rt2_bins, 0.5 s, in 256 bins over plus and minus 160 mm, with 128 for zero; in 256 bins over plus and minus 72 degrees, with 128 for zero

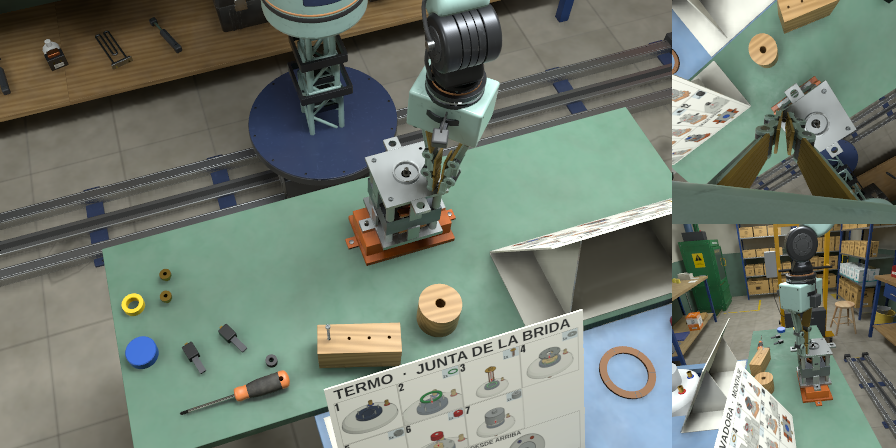R 851 -2 220, 0 0 -100, -70 -72 0, 8. Base. Camera 1534 -376 1286, -52 14 -85, 30 95 -3

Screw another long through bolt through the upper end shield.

0 128 128 128 128 128 49 255 128 128 128
